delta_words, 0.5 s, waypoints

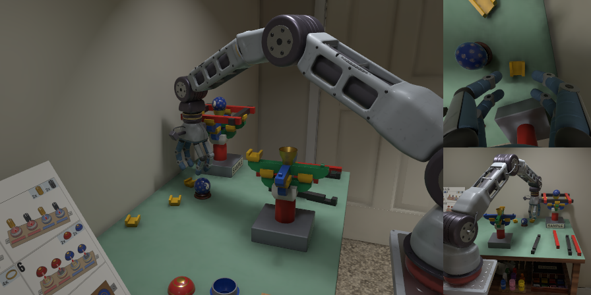R -94 421 1069, 0 100 0, -76 0 65, 49, tips 18 -33 147, 18 32 147, -18 32 147, -18 -32 147. Base. Camera 1263, -1 32 95, 100 2 0

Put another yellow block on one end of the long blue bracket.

R left 1 down 25 away 1 tipaway 0 close 9t500504500i500496500m500496500r500505500 B500500500
